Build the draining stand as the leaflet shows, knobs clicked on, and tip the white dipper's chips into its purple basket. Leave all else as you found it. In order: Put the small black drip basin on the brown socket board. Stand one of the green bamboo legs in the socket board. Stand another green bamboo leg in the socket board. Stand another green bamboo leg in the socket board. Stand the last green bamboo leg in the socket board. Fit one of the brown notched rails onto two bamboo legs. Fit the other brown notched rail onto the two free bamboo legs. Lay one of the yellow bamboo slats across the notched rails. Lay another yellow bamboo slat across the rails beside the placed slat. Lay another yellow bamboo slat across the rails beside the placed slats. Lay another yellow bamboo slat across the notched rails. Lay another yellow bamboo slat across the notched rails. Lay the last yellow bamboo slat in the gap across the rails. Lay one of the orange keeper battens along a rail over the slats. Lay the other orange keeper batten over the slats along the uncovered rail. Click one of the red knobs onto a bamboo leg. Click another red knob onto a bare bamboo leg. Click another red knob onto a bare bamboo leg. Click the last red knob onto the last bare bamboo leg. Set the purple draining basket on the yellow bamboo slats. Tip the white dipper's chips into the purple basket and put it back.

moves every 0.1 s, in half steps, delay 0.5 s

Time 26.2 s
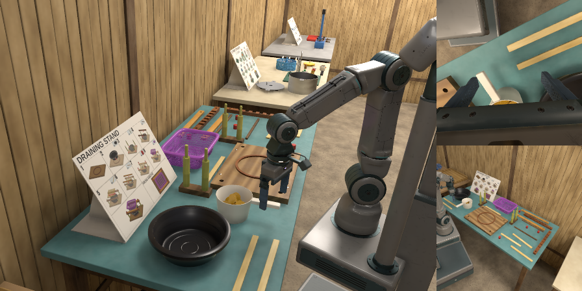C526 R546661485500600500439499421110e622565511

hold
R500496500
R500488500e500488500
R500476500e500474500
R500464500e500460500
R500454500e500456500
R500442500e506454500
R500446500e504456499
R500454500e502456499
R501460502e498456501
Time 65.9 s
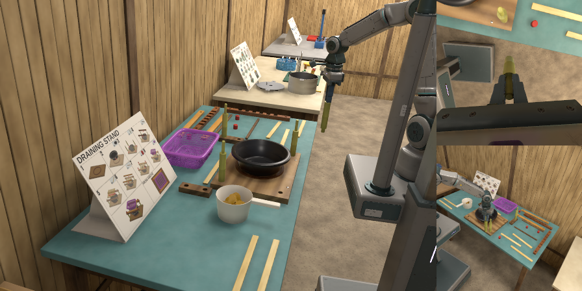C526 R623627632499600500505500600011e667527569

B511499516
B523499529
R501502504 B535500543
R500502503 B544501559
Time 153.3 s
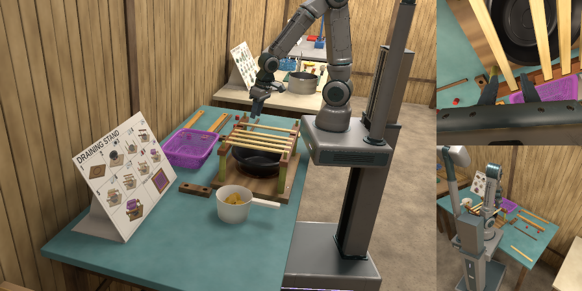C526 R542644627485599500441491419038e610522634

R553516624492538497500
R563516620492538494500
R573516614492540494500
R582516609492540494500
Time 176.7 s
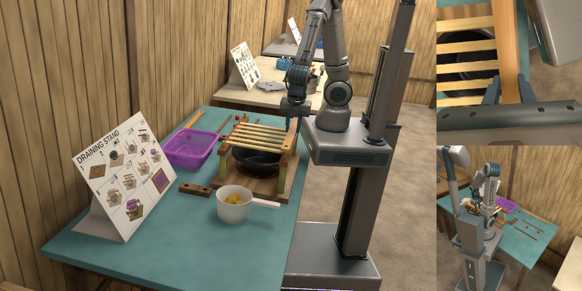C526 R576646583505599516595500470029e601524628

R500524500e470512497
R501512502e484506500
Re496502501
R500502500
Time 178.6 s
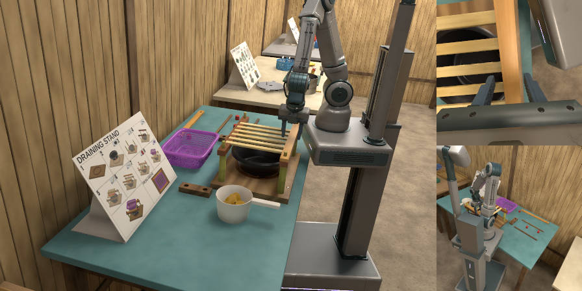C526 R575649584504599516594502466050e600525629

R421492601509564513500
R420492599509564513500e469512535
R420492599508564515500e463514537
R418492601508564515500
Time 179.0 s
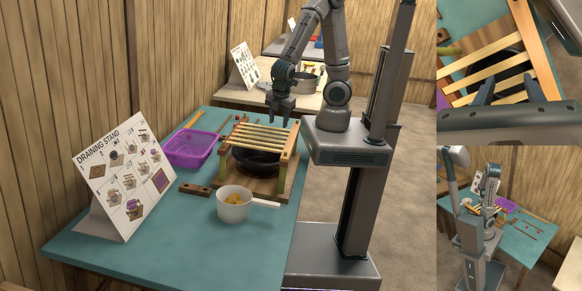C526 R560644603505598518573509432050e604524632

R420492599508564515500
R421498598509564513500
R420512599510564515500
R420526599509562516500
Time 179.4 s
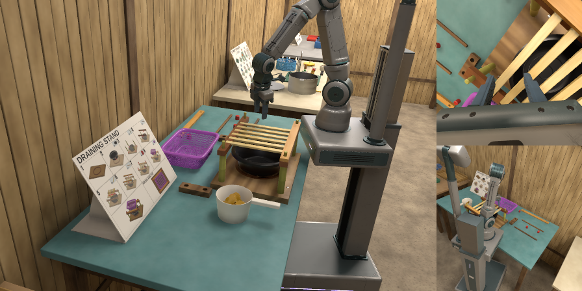C526 R543642623506598521534518408050e598526639

R418540598509562516500
R420546597510562518500
R420550597510562518500
R420548597509562519500e431562536
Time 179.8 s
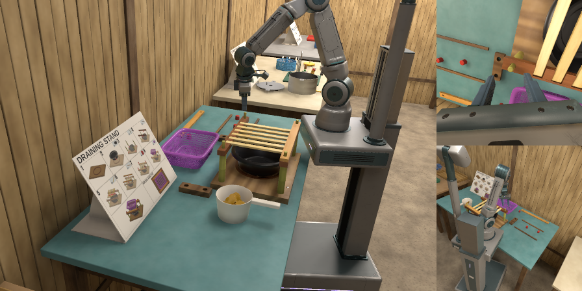C526 R527641643507597523488524404050e589530646

R420548599509562519500
R420550599509562519500
R420550597509562519500
R418550595510562521500
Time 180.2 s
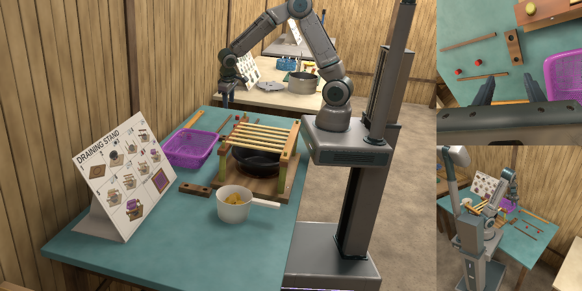C526 R510649663507596526445525421050e574540652

R418550598510562521500
R418550595510560521500
R420548594510558521500
R425544587509556519500
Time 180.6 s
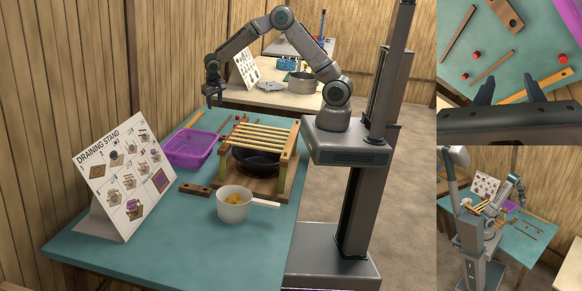C526 R494659684508596528413520454050e560555659

R442536567508544515500
R460526543505528512500
R479512518504512507500
R492504507
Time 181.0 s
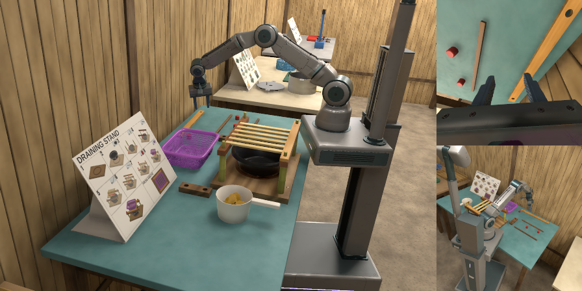C526 R478669704508595530400509497050e548578664

hold
hold
R500516500
R500534500500502500500
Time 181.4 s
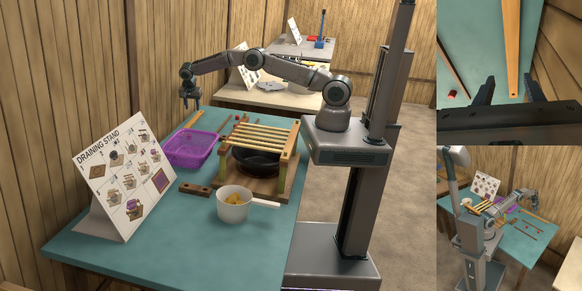C526 R468675717508594532403500525050e542598667

R500560500
R500572500
R502570499
R499554498
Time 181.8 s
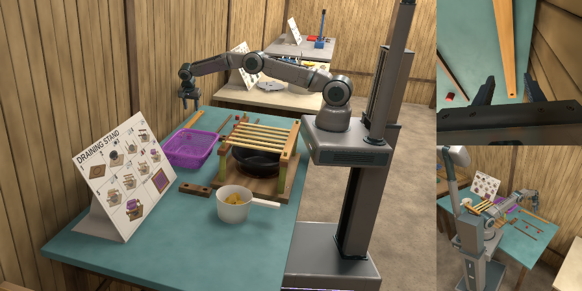C526 R467676717508594532403499526050e542598667

R499538498
R500526500
R500512500
R500504500
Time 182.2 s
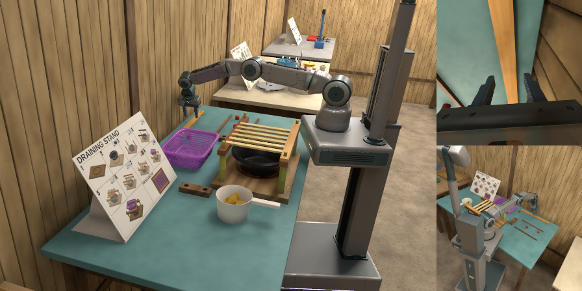C526 R467689717508594532404499527050e541608668

hold
hold
R500500500500500500460
R500500500500500500460
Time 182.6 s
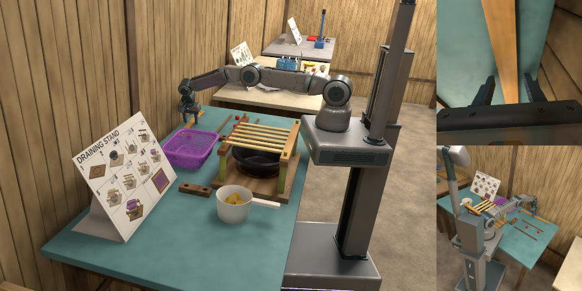C526 R467695717508594532404499527050e540613667

R500500500500500500460
R500498500500500500490
R502486499500500500490
R502462496500500500490
R504428489e510426502
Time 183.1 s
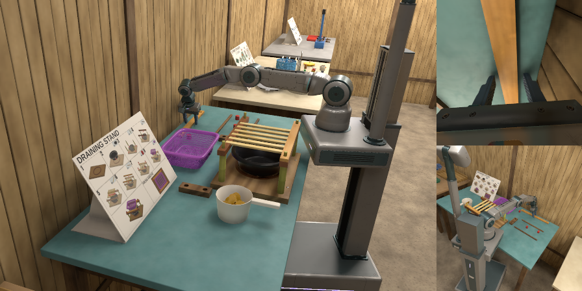C526 R467696717508594532404499527029e540613667

R510398478
R520386459
R533394431
R543418407
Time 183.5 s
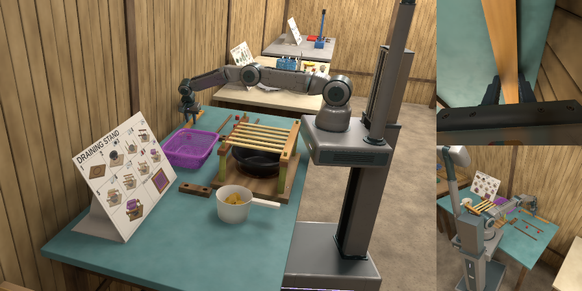C526 R467693717508594532404499527029e540609667

R550442387500502500500
R554460379
R557464376
R555464378499502498500e539424442
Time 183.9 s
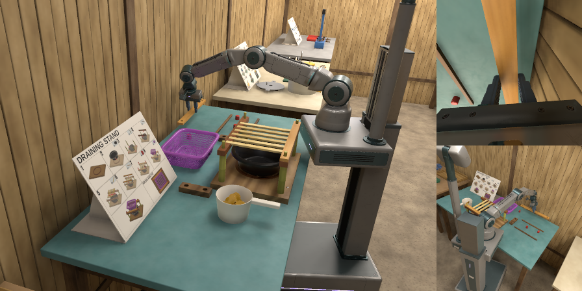C526 R471672709508594532404499526029e545584664

R555462378e542432445
R555464378
R554464376
R554464376499502498500
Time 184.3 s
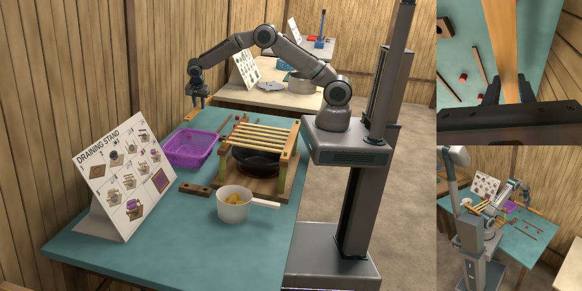C526 R482662685508594533404498527029e552562651

R554464376
R555462378
R555462378e544464456
R555464378500502500500e542470460
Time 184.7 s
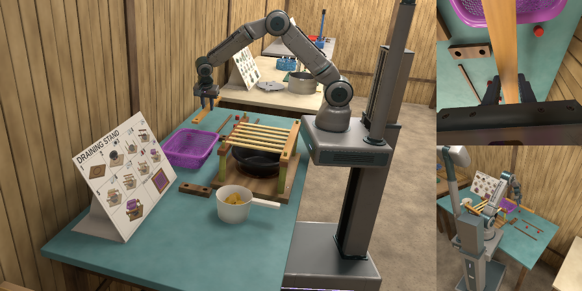C526 R493654660508594532404499527029e561549639

R555466378e540474460
R554470379
R553476382499502498500
R546486401
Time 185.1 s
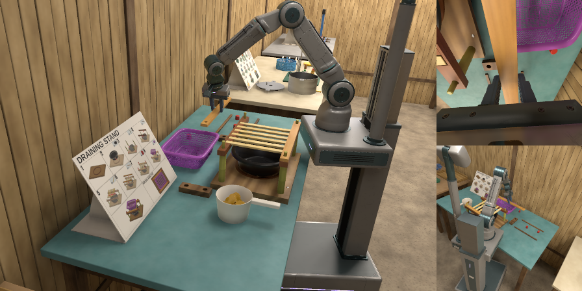C526 R505646635509594532404499528029e570540628

R533492426
R518496457
R508498482
hold
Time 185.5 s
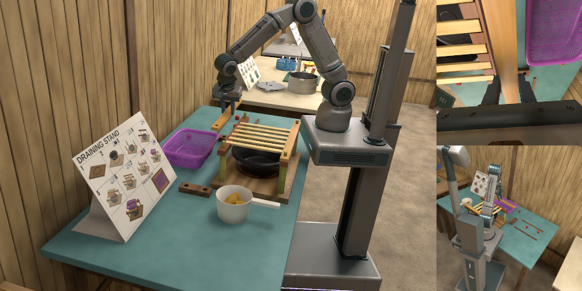C526 R516640610509594532404499529029e578535620

hold
hold
R498518501
R498534501
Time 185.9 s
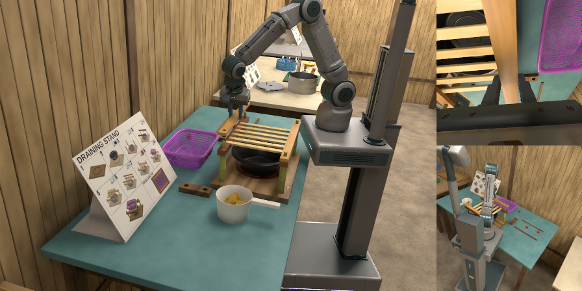C526 R521639600510594532405500530029e580535616

R498536501502500499500
R500526500
R500520500
R500518500
R500526500
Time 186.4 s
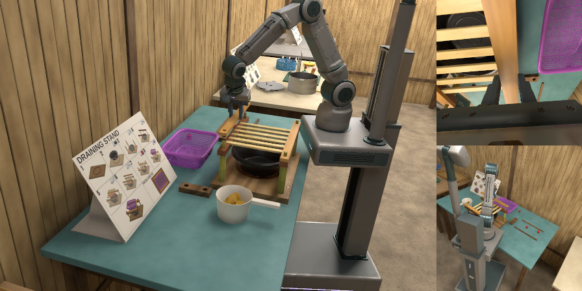C526 R521642600510594531405500530029e578536615

R500534500
R500532500
R500522500
R500512500
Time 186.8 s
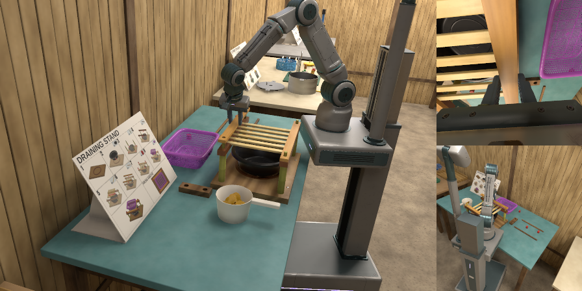C526 R521647600510594532405500530029e575538614

hold
hold
R500502500500500500515
hold
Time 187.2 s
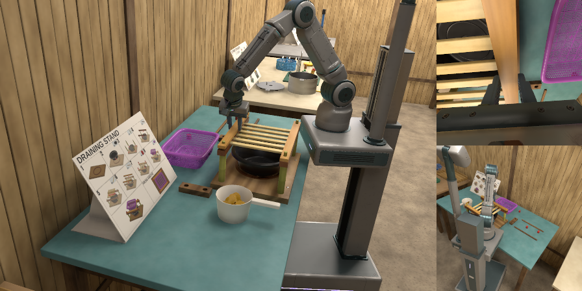C526 R521653600510594532405500530029e573540613

hold
hold
hold
hold
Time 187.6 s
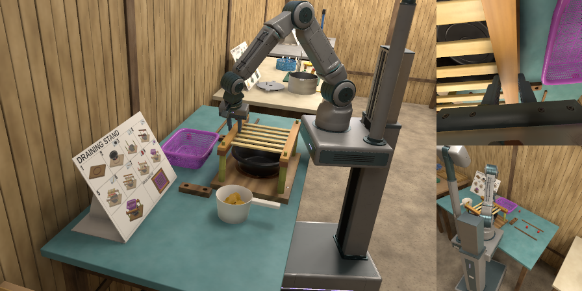C526 R521654600510594532405500530038e572540613

R497478505
R491458514498500501500e516484521
R472454538494496502500
R453468562490494501500
R439488580489492499500
R436506582487492501500
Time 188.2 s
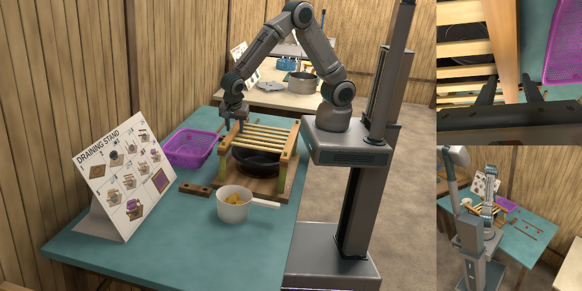C526 R521653600510594532405500530044e573540613

R436522582489490502500
R436530582489492502500
R438538581489492502500
R439540580489492502500
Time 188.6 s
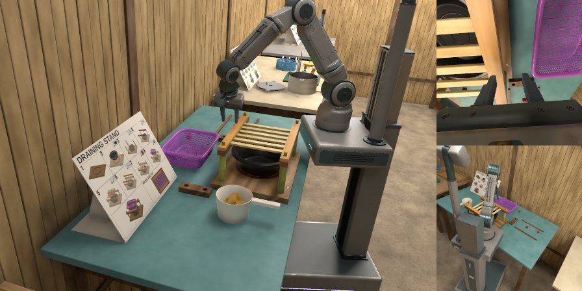C526 R512646611509596527404501526044e573538621

R441540578489490502500e460542561
R439540580487490503500
R438542581488492505500
R439542580490492504500
